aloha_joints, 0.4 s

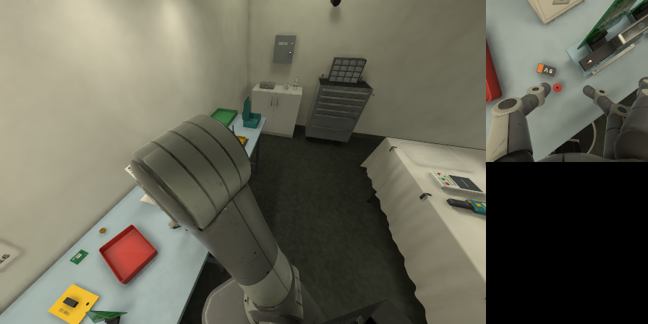R joints -53 15 -33 138 -13 6 115, 507 136 95, 43 1 -90, 11 -99 4, 60, tips 0 -43 176, 30 124 157, 0 41 178, -30 124 157. Torso joints 755. Camera 15 115 794, 66 -38 -65, -49 -87 0
[-0.923, 0.269, -0.569, 2.402, -0.222, 0.112, 2.012, 0.40, 0.000, -0.043, 0.176, 0.030, 0.124, 0.157, 0.000, 0.041, 0.178, -0.030, 0.124, 0.157, 0.755]

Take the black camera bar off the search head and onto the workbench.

[-0.484, 0.219, -0.227, 2.371, -0.170, 0.131, 1.718, 0.60, 0.000, -0.061, 0.176, 0.030, 0.124, 0.157, 0.000, 0.058, 0.178, -0.030, 0.124, 0.157, 0.755]
